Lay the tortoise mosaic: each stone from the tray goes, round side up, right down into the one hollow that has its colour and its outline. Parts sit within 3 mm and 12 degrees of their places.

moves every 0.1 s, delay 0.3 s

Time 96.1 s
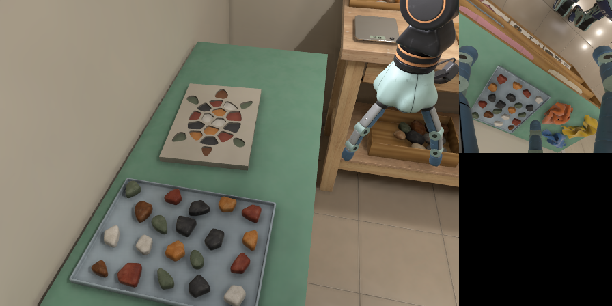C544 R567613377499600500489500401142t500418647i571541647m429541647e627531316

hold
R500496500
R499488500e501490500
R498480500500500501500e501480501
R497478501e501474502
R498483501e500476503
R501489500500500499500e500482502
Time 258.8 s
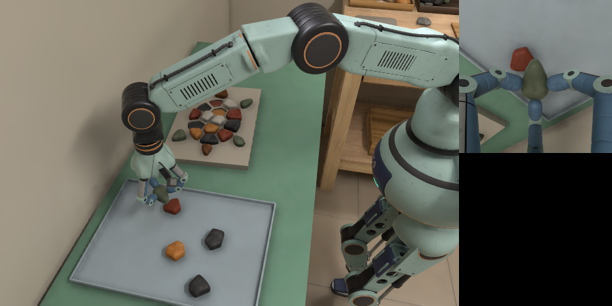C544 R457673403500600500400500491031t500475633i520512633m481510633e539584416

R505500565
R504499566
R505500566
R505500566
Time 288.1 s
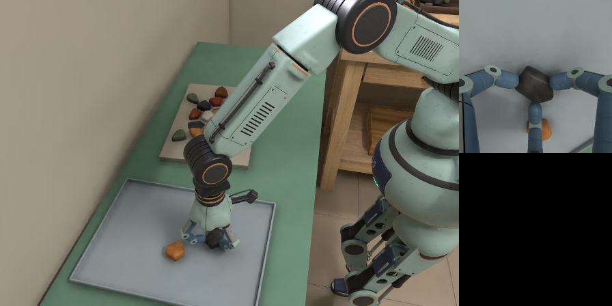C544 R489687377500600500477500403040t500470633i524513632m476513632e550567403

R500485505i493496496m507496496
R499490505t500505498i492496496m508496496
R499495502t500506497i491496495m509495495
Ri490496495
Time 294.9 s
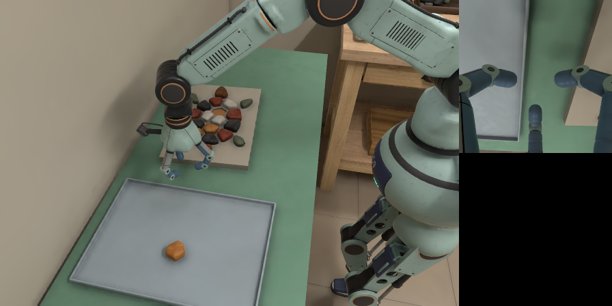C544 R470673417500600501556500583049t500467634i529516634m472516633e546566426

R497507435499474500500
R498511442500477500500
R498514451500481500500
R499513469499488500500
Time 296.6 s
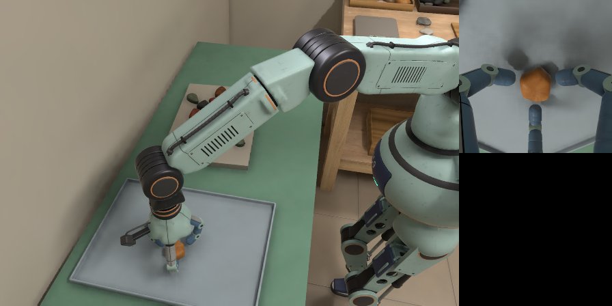C544 R468686369500600500494500600053t500466636i530517636m470517636e542588399

Rt500500501
Rt500504499i495497497m504498497
Rt500505497
Rm504498497
Rt500502498i497499499m503498499
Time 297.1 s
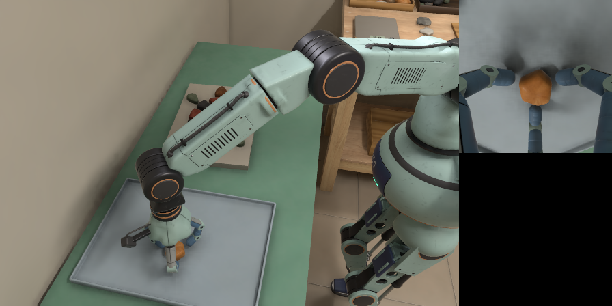C544 R468687369500600500494500600054t500465636i530517636m470517636e542589399

Ri495497499m505497499
Rt500501500
Rt500497501i496497500m505498500
Rt500499501i498499499m502499499
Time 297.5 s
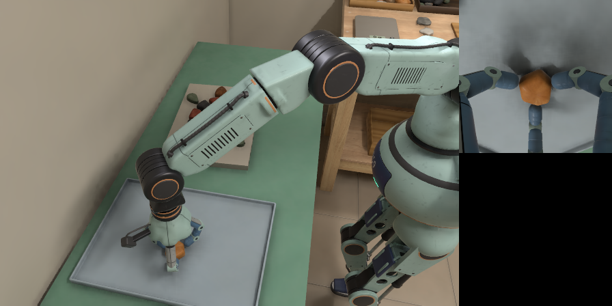C544 R468687369500600500494500600044t500470633i526515633m474515633e542589399

Rt500501500i496498498m504498498
Rm504498497
Rt500503498i495498498m505498498
Rt500504497i494498497m506497497
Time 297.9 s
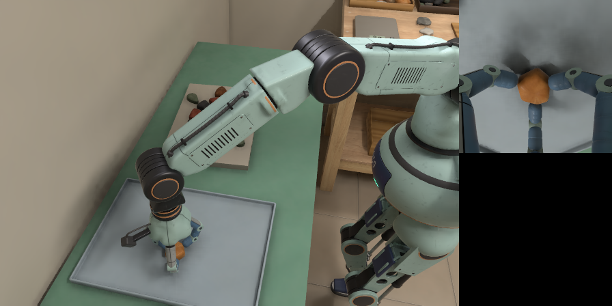C544 R468687369500600500494500600039t500469633i522512632m477513633e542589399

Ri494497497
Ri493497496m507496496
Rt500504499i492496496m508496496
R500499500i491496495m509495495
R500498500t500505498i490496495
R500495500t500506497m510495494
R500490500i489496494
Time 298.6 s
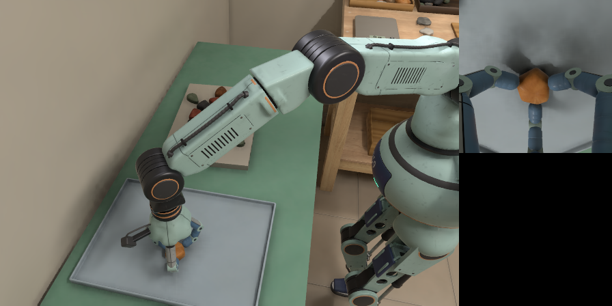C544 R468687369500600500494500600038t500470632i522512632m478513632e542589399

R500485500
R500483501m510494494
R501484503
R501487505
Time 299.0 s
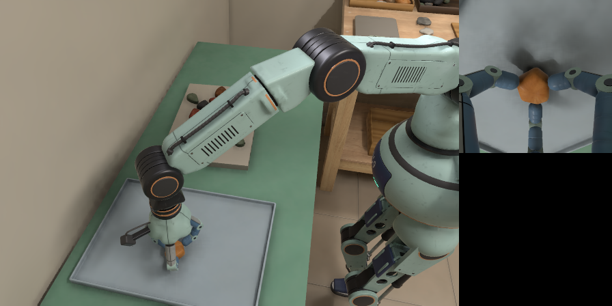C544 R468685369500600500494500600037t500471632i522512632m478513632e542587399

R501492504
hold
hold
hold
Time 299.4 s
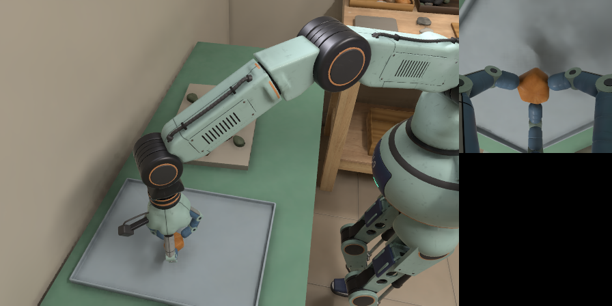C544 R468679370500600500494500600037t500471632i522512632m478513632e543583400

R500492504500498500500
R501486510500496500500
R504487525500491500500
R507494540500485500500
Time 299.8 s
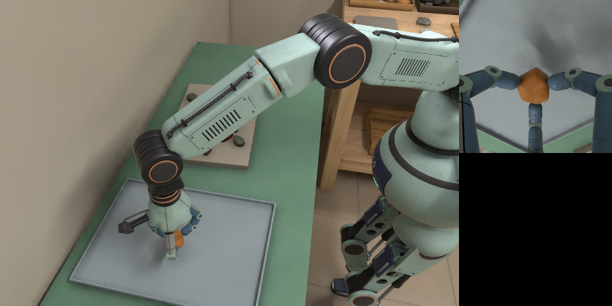C544 R469678370500600500494500600037t500471632i522512632m478513632e544582400

R509497555500481500500t500506498i488496494
R510499563500478500500
R510499565500476499500
R510499566500476499500
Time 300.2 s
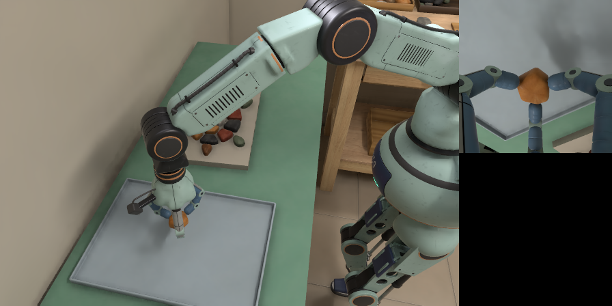C544 R471673383499600500477500597037t500471632i522512632m478513632e545574406

R510499566500476500500
R511500567500475500500
R511500567500475500500
R510500565500476500500
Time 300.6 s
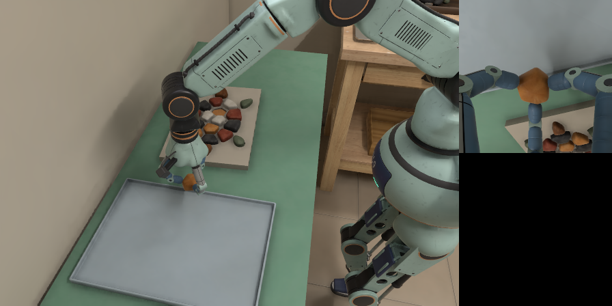C544 R475673412499600500445500583037t500470633i522512632m478512632e548563420

R510500565501476500500
R510500566501476500500i487497493m511495493
R511500566501476499500
R510500566501476500500
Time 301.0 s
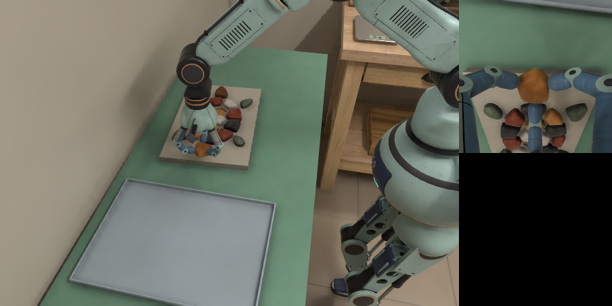C544 R480673440498600499418499558037t500470633i522512632m478512632e551558435

R510501566500475500500
R510502564500476500500
R509506557501479500500
R507510547501483500500
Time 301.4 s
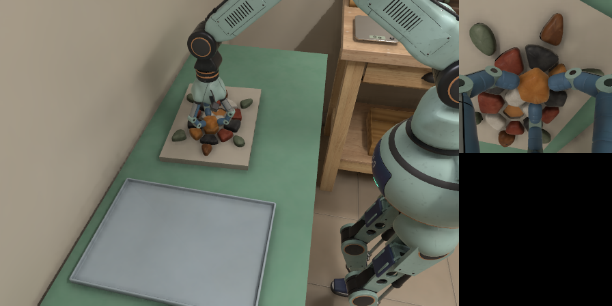C544 R485673469499600499403499525037t500471633i522512632m477512632e553558449

R505511531501488500500
R502508516501494500500
R501504505
hold
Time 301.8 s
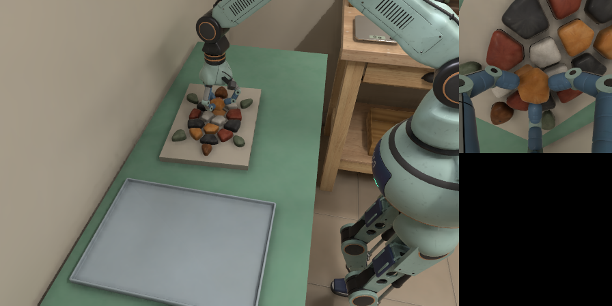C544 R489677492499600499400499496037t500471633i522512632m477512632e554562462

R500500500500500500500
hold
hold
R500507499500499501500
R500514499
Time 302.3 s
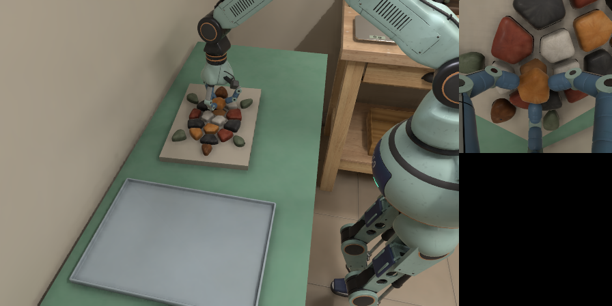C544 R490678495499600499400499493037t500471633i522512632m477513632e554564464

R500514500
R500510500
R500506500
R500504500
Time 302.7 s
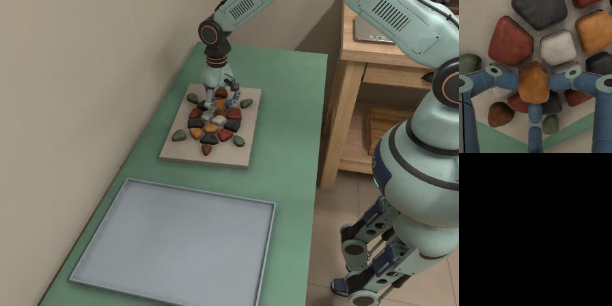C544 R490681494498600499400498492037t500471633i522512632m477513632e553566465

R500502500
hold
hold
Rt500504499i490497495m509496495
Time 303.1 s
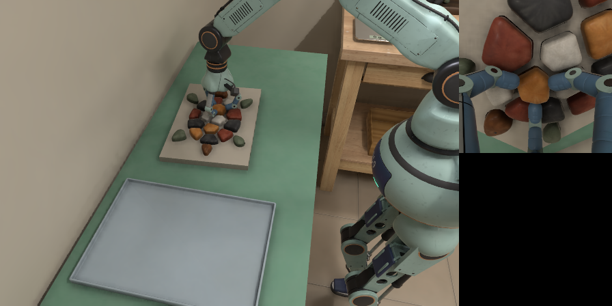C544 R490685495498600499400498492037t500471633i522512632m477513632e552568465

R500501500t500501500i496499499m503499499
R500500500t500499500i501501500m499501500
R500499500t500497500i502502500m497501500
R500497500
R500494500t500499500i503502500m497501500
